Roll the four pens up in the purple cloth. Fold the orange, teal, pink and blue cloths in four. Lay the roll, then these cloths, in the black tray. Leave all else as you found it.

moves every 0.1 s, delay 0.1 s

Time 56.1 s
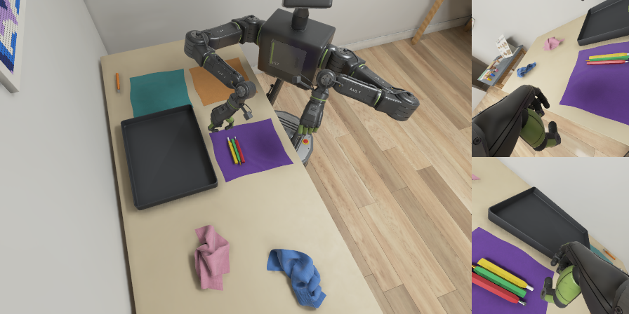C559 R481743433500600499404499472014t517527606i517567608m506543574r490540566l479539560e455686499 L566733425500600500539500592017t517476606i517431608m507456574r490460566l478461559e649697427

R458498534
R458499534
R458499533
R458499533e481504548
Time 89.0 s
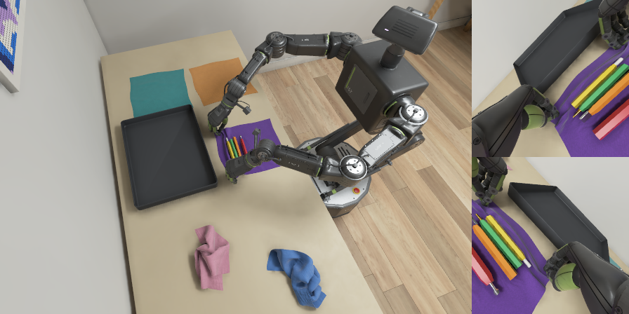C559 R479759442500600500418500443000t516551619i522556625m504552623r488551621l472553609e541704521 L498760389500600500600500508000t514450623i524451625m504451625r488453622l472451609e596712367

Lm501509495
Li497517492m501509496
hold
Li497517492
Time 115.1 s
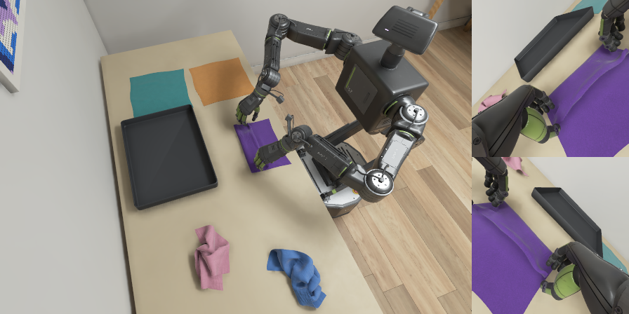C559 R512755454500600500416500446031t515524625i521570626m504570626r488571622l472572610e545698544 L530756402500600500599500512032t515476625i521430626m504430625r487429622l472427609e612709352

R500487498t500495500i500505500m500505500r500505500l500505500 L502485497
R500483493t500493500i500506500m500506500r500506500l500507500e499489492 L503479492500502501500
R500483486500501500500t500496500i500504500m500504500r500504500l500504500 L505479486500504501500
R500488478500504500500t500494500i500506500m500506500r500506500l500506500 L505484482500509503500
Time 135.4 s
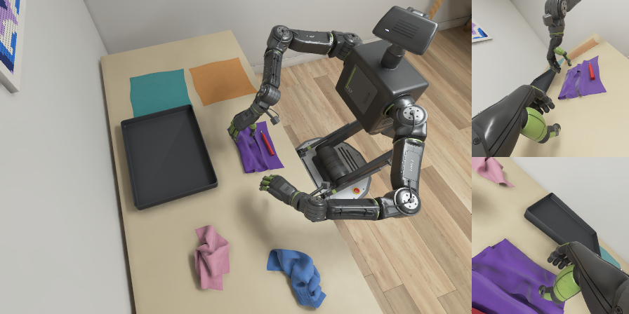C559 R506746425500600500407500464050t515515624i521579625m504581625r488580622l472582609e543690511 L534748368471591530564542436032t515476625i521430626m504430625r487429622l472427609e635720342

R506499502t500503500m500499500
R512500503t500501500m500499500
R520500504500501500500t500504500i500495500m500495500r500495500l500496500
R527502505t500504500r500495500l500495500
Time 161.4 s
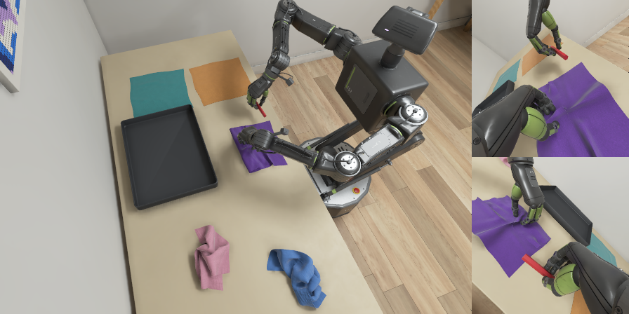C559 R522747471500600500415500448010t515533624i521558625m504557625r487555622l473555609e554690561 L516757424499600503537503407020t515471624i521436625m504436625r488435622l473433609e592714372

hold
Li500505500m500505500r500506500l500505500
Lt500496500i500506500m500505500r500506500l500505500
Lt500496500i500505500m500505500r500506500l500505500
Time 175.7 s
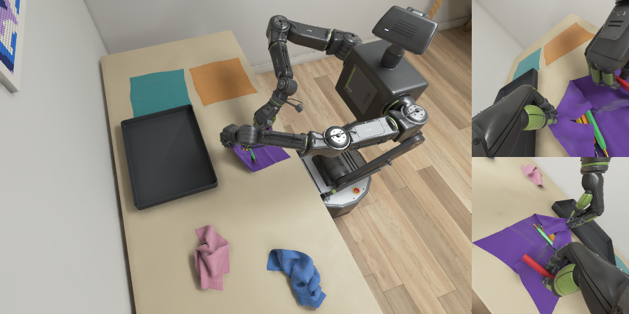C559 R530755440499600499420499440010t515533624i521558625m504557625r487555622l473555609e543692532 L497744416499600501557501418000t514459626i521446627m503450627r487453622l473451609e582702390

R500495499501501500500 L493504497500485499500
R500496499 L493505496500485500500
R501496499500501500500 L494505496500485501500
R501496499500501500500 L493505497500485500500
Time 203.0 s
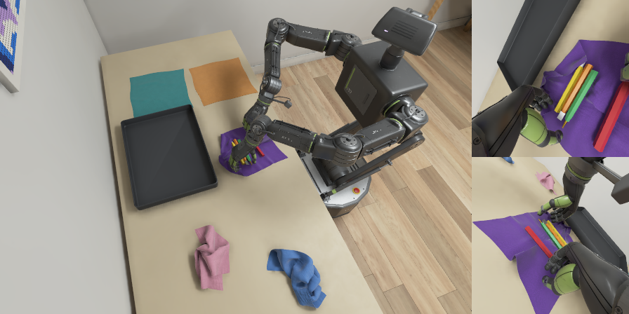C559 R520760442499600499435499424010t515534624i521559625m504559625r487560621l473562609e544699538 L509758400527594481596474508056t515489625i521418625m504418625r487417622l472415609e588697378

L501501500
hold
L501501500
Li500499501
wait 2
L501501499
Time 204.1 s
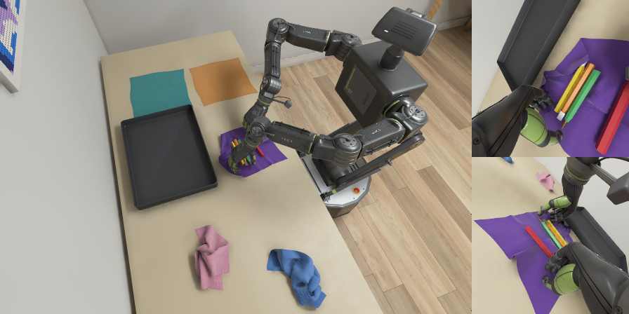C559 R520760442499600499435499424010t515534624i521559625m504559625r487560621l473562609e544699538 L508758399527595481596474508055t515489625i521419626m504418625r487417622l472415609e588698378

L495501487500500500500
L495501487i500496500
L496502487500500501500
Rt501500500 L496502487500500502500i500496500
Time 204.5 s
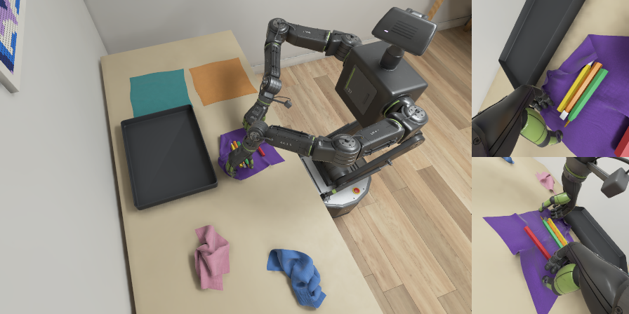C559 R520760442499600499435499424010t515534624i521559625m504559625r487560621l473562609e544699538 L505758394526595482596475508055t515489625i521419626m504418625r487417622l472415609e588699379

Rt501500500 L496502486499500503500
Rt500500501 L496502487499500504500
Rt500499500 L498502489499500504500i500496500
L499502491499500504500
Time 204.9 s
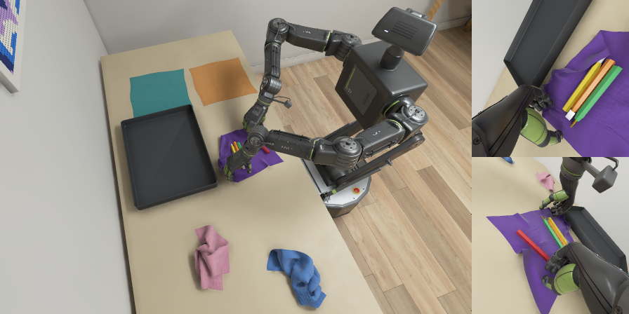C559 R520760442499600499435499424010t515535624i521559625m504559625r487560621l473562609e544699538 L503758389521596481598480508056t515489625i521418625m504418625r487417622l472415609e589700377

Rt500499500 L499502495
hold
L501501499
hold
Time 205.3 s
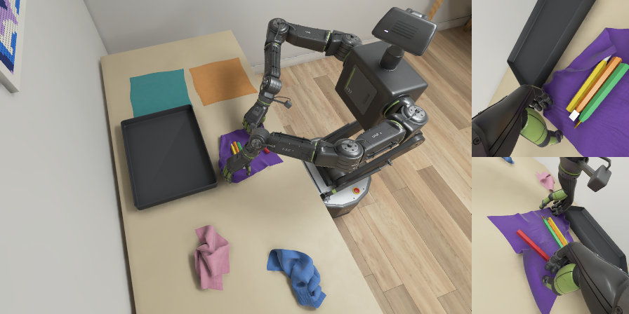C559 R520760442499600499435499424009t515535624i521559625m504559625r487560621l473562609e543699538 L502759388518596481598483508056t515489625i521417625m504418625r487417622l472415609e590700375

hold
hold
L502501496500499500500
L502501493
L502501489500500500500i499498500
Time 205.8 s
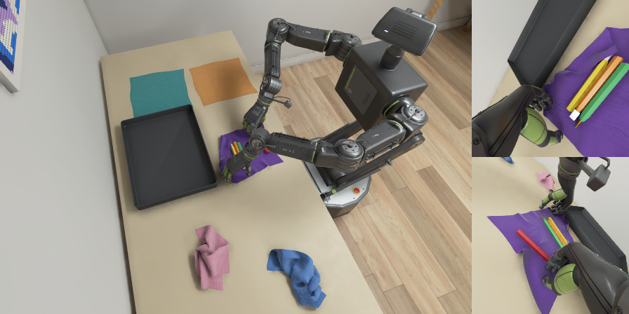C559 R520760442499600499435499424009t515535624i521559625m504559625r487560621l473562609e544699538 L502759387518597481598484508057t515489625i521416625m504418625r487417622l472415609e590700375

L502501487i499499500
Rt499498500 L503501486500500500500i499500500
Rt499498501 L504500486500499501500
L504494489i500501500e504493495
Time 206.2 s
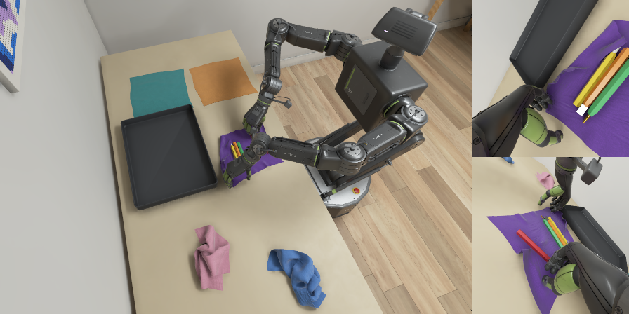C559 R520760442499600499435499424010t515535624i521559625m504559625r487560621l473562609e544699538 L503759381517597481598485508057t515489625i520416625m504418625r487417622l472415609e592701371

L505486494500500500500t500497500i501504500m500503500r500502500l500503500e504490496
L508476500501502501500t501496500i501502500m500501500r500505500l500505500
L513473506504504502500t500496500i500504500m500504500
L519474511507507504500t500496500i500505500m500505500r500505500l500505500
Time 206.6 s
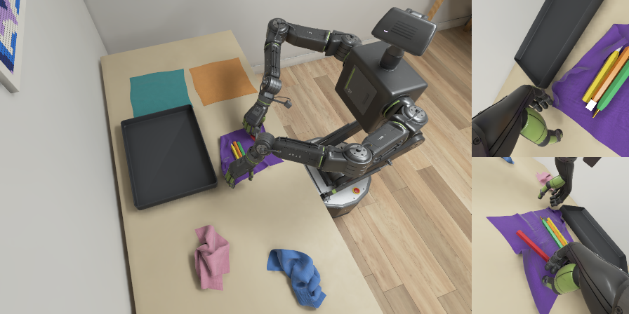C559 R520760442499600499435499424010t515534625i521559625m504559625r487560621l473562609e543699538 L505752380515597482599486506052t515486625i521419625m504419625r487420622l472419609e594697369

L525481516508510504500t500491500i500511500m500511500r500505500l500505500
L530488522508511504500t500497500i500501500m500501500
Rt500498500 L534495528508512503500t501492499i500503500m500501500r500505500l500504500e527499477
L536499532507512503500t500496500i500505500m500505500r500505500l500505500
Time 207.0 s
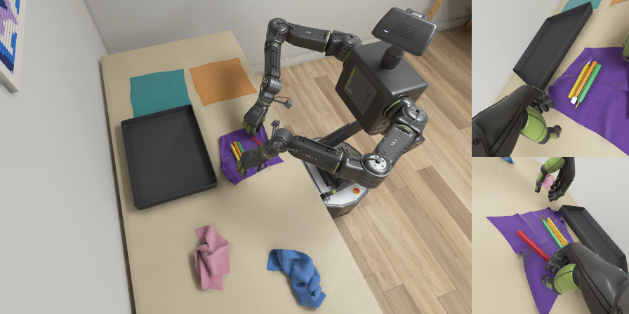C559 R520760442499600499435499424010t515534625i521559625m504559625r487560621l473562609e544699538 L517745388507599492599492490039t515480625i521425625m504426625r487426622l472424609e605695358

L535499533505511502500t500490500i500512500m500512500r500510500l500511500
L534500535504511501500t500491500i500512500m500512500r500505500l500505500
L532501535503510501500t500496499i500502499m500501499r500505500l500505500
L526505531502507501500t500497500i500504500m500504500r500505500l500505500
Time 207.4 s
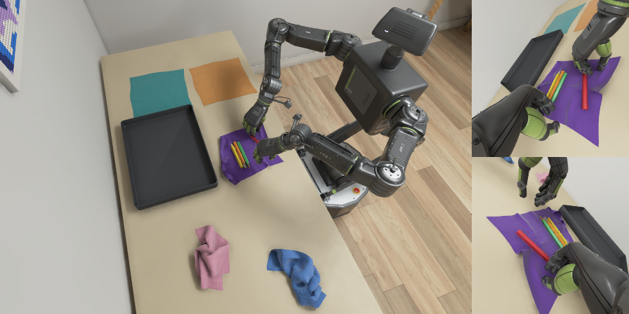C559 R520760442499600499435499424010t515534624i521559625m504559625r487560621l473562609e544699538 L533746405503600498596497471018t515470624i521437625m504436625r487434622l472432609e615696350

L519510527501505500500t500497500i500504500m500504500r500505500
L514517523501504499500t500497500i500504500m500505500r500504500e496503502
L510521519t500499500m500501500
L506519511500501500500t500494498i500503499m500502499
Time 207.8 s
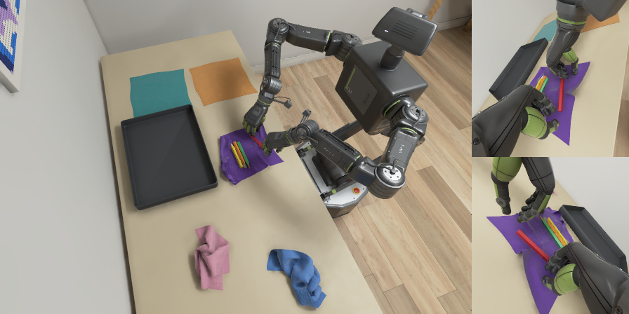C559 R520760442499600499435499424010t515534624i521559625m504559625r487560621l473562609e543699538 L540753414503600499594497466013t516467624i521440625m504440625r487440622l472438609e614698351

L503516504t499498500i500501500m500501500
L501511500t500496499i500502500
L500507500t501491497i500504498m500503499
Lt500499500i500501500m500501500
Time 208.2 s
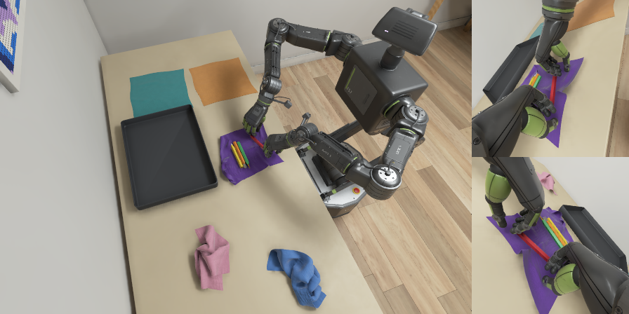C559 R520760442499600499435499424010t515534624i521559625m504559625r487560621l473562609e543699538 L541758415503600499594497465008t515464623i521441625m504441625r487440622l472438609e613700351

Lt499504501i500498501m500499500
Lm500498501
hold
Lt500501501
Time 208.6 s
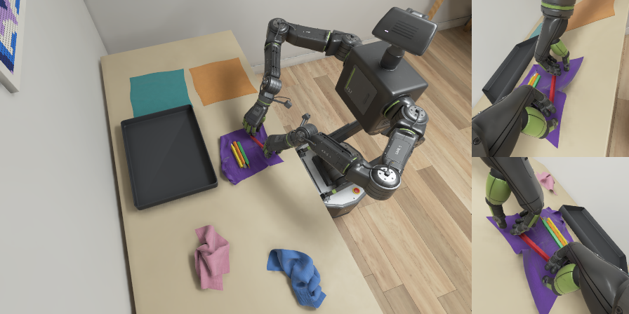C559 R520760442499600499435499424010t515534624i521559625m504559625r487560621l473562609e543699538 L541758415503600499594497465010t515465624i521441625m504440625r487440622l472438609e613701351

L501500501
L501502501
L501503500
L501504500
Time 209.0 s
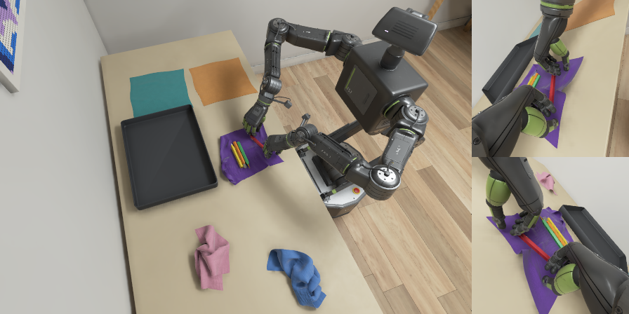C559 R520760442499600499435499424010t515534624i521559625m504559625r487560621l473562609e543699538 L541759415503600499594497466010t515466625i521441625m504441625r487440622l472438609e613701351

R503502502 L503504501
R505502504 L505503502
R508502506t501498501 L507502502
R510501507 L509500502
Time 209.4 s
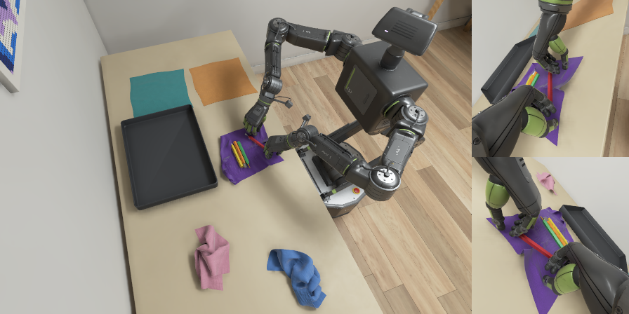C559 R521760443499600499435498424008t515536624i521559625m504559625r487560621l473562609e544699539 L542761416503600499594497465010t515465625i521441625m504440625r487440622l472438609e614702350

R511501507t501496501 L510500502
R510501507 L510500502
R510501507 L510500502
R510501507t500496501 L510500502
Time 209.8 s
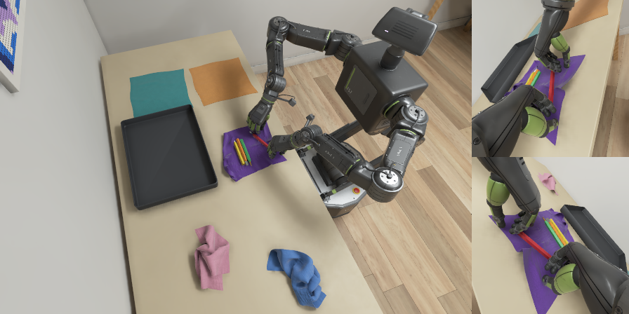C559 R525760446499600499436498424009t516535624i521559625m504559625r487560621l473562609e544700542 L546761416503600499594497466010t515465625i521441625m504440625r487440622l472438609e616702349

R510501506 L509500502
R511501506t500495501 L510500502m500501500
R511501506 L510500502
R510501507 L510500503
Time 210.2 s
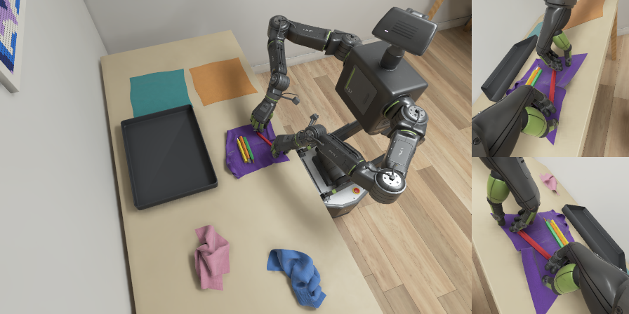C559 R529760448499600499435498424010t515534624i521559625m504559625r487560621l473562609e545700544 L550761417503600499594497466010t515466625i521441625m504441626r487440622l472438609e618702348

R510501507 L510500503
R510501506t499496501e502497504 L509500503
R509501505 L508500502e503497498
R507501504t499497501 L506499502
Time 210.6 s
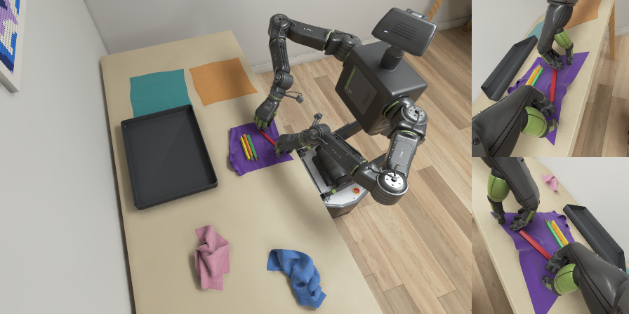C559 R533760450499600499435499424010t515534624i521559625m504559625r487560621l473562609e546699546 L554761418503600499594497466009t515466625i521441625m504441625r487440622l472438609e619702347

L503500501
hold
Rt501499500 Lm500499500
hold
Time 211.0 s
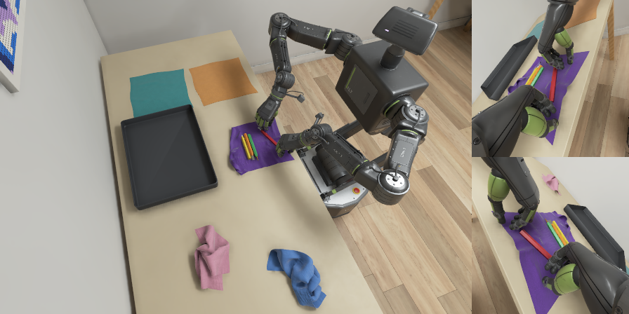C559 R534760450499600499435499424011t514533625i521559625m504559625r487560621l473562609e546698546 L554761418503600499594497466009t515466625i521441625m504441625r487440622l472438609e619702347

hold
R502498502t501499501 L501496501
R503494502 L501492501
R501488503 L500488502
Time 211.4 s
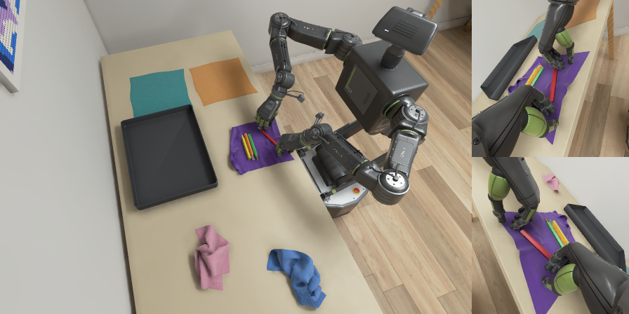C559 R534759451499600499435499424012t515532625i521559625m504559625r487560621l473562609e546698547 L554759418503600499594497466010t515466625i521441625m504440625r487440622l472438609e619701347

R498482503500501501500t500499499i500503500m500503500r500503500l500503500 L499486504
R491479504502502501500 L498485509500498500500
R483479504505503500500t500497499i500505500m500505500r500505500l500505500 L496486513500497500500
R475483501508505500500t500495500i500505500m500505500r500505500l500505500 L494491517500495500500
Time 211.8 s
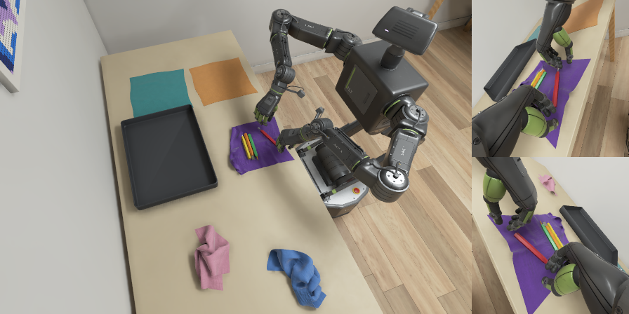C559 R531752452499600501434500425015t515532624i521562625m504562625r487562621l473565609e547695548 L554754421503600499594497467010t515466625i521441625m504440625r487440622l472438609e618699348

R472488497509506501500t500494500i500506500m500506500r500506500l500505500 L492495521500493500500
R472493494511506502500t500493500i500507500m500507500r500507500l500506500 L491498524500491499500
R472495492512506503500 L490499526500490499500e471495524
R472498490510506502500t500494500i500506500m500505500r500505500l500506500 L490500527500491499500e473495524
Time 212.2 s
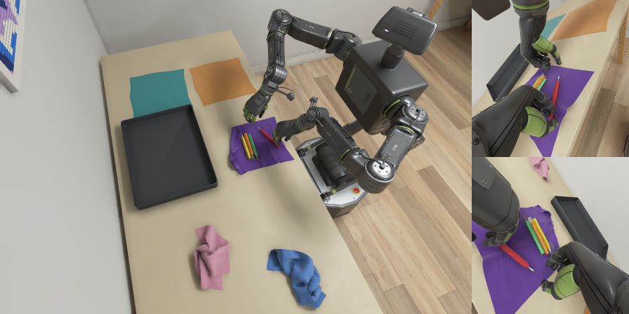C559 R519748451498599516427510432030t515525624i521569625m504569625r487570621l473572609e545690539 L550753430504600499597496478010t515466625i521441625m504440625r487440622l472438609e608697355

R472499489507504502500m500504500r500504500 L491501525500494499500e476497524
R476502490 L492504521500497500500
R482504491501501501500 L494506516
R488507493 L497509511
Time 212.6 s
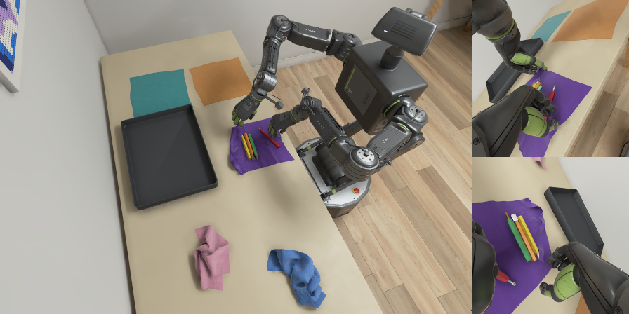C559 R508748447498597525424515437039t515520624i521574625m504574625r487574621l473576609e543689527 L546754440505600500599495486010t515466625i521441625m504440625r487440622l472438609e598696365

R492507495 L498510507
R496506498 L499509504500500500500
R499504500 L500507501
R501503500 L501506500
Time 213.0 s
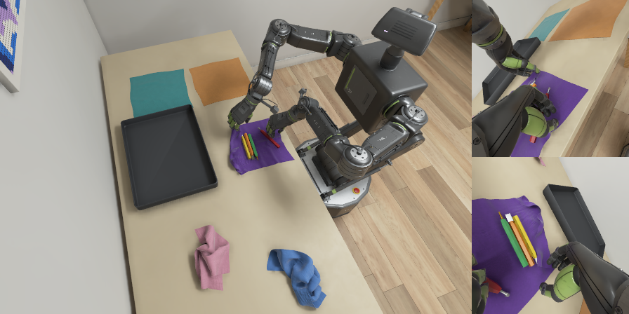C559 R504752446497597525424514437039t515520624i521574625m504574625r487575621l473576609e543692524 L545759443505600499599495486010t515466625i521441625m504440625r487440622l472438609e595699368

R501502500 L502504500
hold
L501500500
R501499500
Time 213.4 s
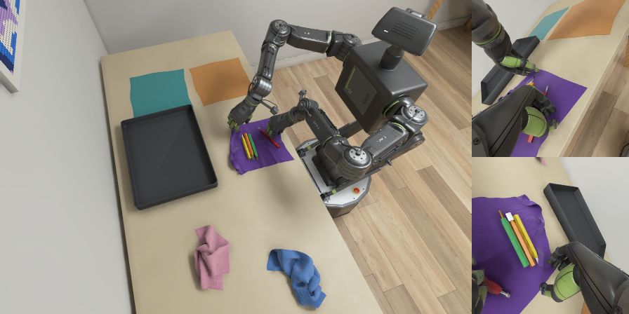C559 R504752446497597525424514437039t515520624i521574625m504574625r487575621l473576609e542692524 L545760443505600500599495486010t515466625i521441625m504440625r487440622l472438609e595700368

hold
hold
R501501500
R501503500
R502505500
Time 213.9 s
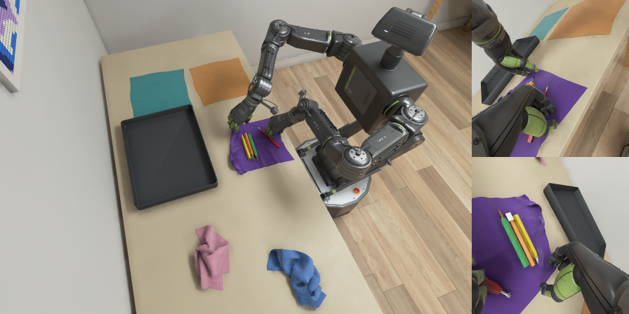C559 R504753446497597525424514437039t515520624i521574625m504574625r487575621l473576609e542692524 L545760443505600500599495486010t515466625i521441625m504440625r487440622l472438609e595700368

R502507501 L501500500
R502508501e500500499
R502507501e500501500
R501505500e499504498 L501500500
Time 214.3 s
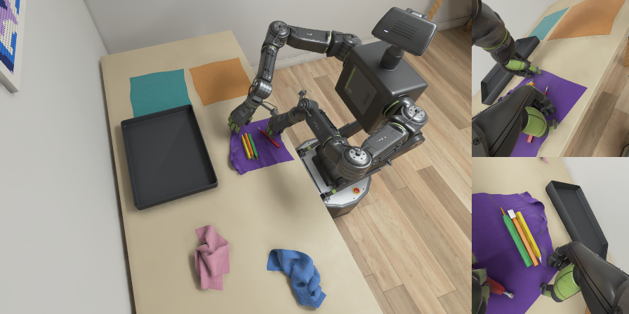C559 R505756446497597525424514437039t515520624i521574625m504574625r487575621l473576609e542693524 L545761443505600500599495486010t515466625i521441625m504440625r487440622l472438609e595701368

R501505500e499504498
R501503500
R501502500
hold
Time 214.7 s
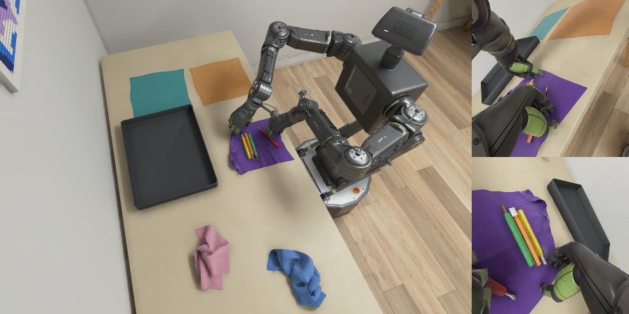C559 R505758446497597525424514437039t515520624i521573625m504574625r487575621l473576609e542694524 L545761443505600500599495486010t515466625i521441625m504440625r487440622l472438609e595700368

Ri501501501
R501502501
Ri501502501
hold
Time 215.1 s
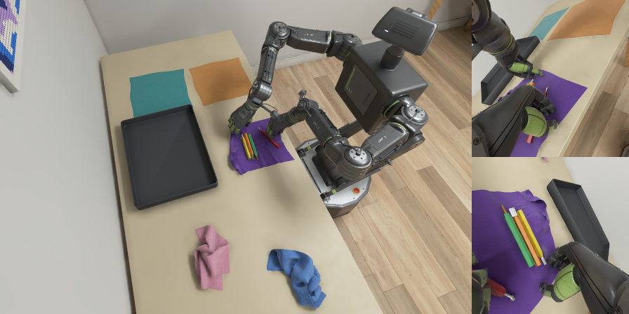C559 R504758446497597524423513437039t515520624i521573625m504574625r487575621l473576609e542694524 L545761443505600500599495486010t515466625i521441625m504440625r487440622l472438609e595700368

hold
R498502501i500503501
R495502501
R491502501i500504501
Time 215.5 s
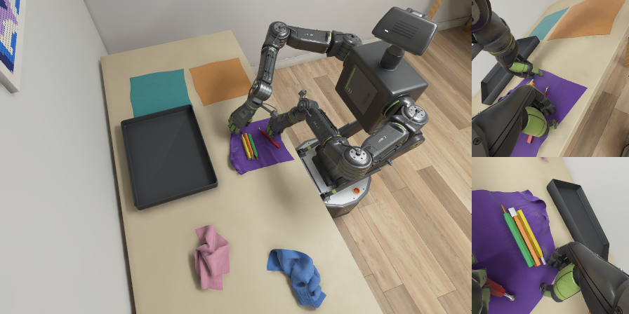C559 R504758446497597524424513437038t515520624i521572625m504574625r487575621l473576609e542694524 L545761443505600500599495486010t515466625i521441625m504440625r487440622l472438609e595700368

R488503501i500505501
R486503501
R486503502i501506500
R486503502
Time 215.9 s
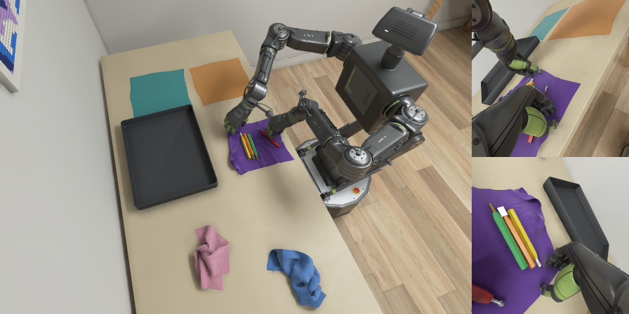C559 R499758446497597524424513437038t515520624i521572625m504574625r487575621l473576609e542696523 L545761443505600500599495486010t515466625i521441625m504440625r487440622l472438609e595700368

R485503502i501508501
R485502502
R485503502i500509501
R486503502500500500500 Li500501500
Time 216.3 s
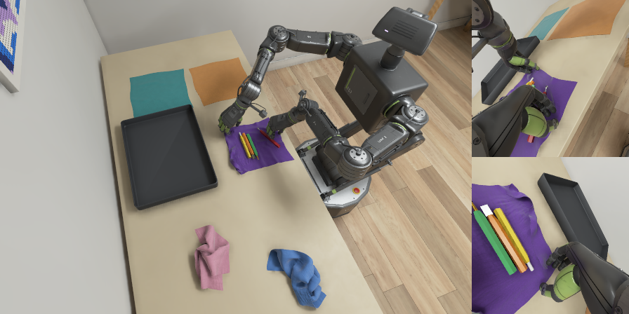C559 R493758446497597524424513437039t515520624i522572625m504574625r487575621l473576609e542697521 L545760443505600500599495486010t515466625i521440626m504440625r487440622l472438609e595700368

R486504503500500501500
R485504503500500501500i499508501
R486503503500500501500
R489503503500500501500
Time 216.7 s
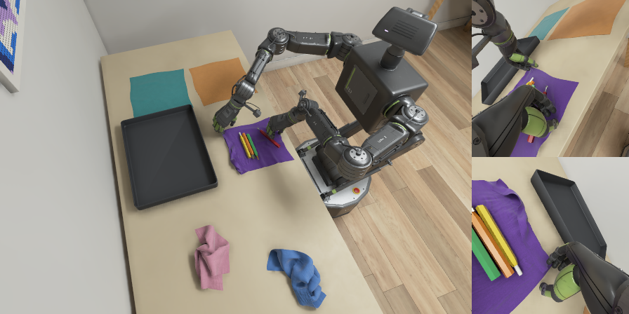C559 R486758446496597523424512436039t515520624i521574625m504574625r487575621l473576609e541699519 L545760443505600500599495486010t515466625i521441626m504440625r487440622l472438609e595700368

R492504502
R495504502
Ri500507501
R500503502501501500500 Li500501499
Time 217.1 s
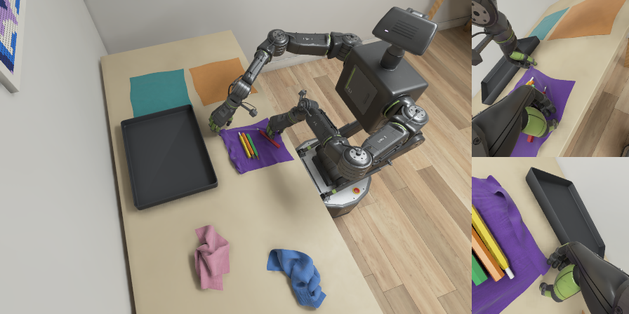C559 R483758446495597522424510436039t515520624i521574625m504574625r487575621l473576609e541700518 L545760443505600500599495486010t515466625i521440626m504440625r487440622l472438609e595700368

hold
hold
hold
hold
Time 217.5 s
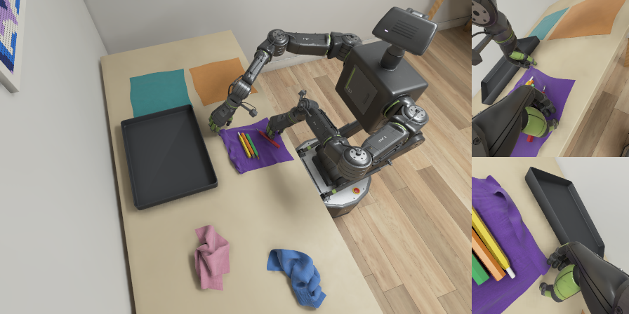C559 R483758446494597522424510436040t515520624i521574625m504574625r487575621l473576609e541700518 L545761443505600500599495486010t515466625i521441625m504440625r487440622l472438609e595701368

R500500502i501507501e500496497
R500496501 Li500500501
R500490500 Lm500501500
R502484496500501499500t500504500i500496500m500496500r500496500l500496500
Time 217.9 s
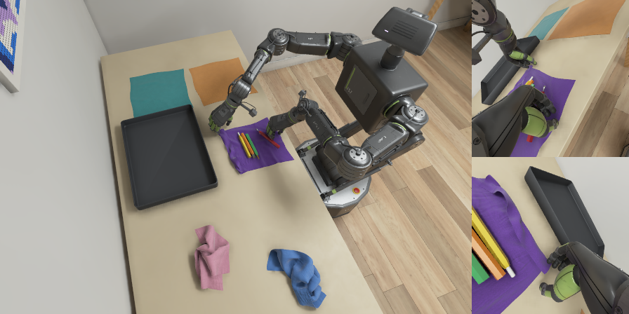C559 R483758447495597523423511437042t515520624i521579626m504574625r487575621l473576609e542698518 L545761443505600500599495486009t515466625i521441625m504441625r487440622l472438609e595701368

R508482486498504497500i499495499 Li500498500
R514484475497508494500t500505500i499489499m500495500r500495500l500496500
R516488470497510493500t500504500m500495500r500495500l500496500 L501500500
R517493468496510492500t500504500i500489500m500495500r500495500l499496500 Lm500499500
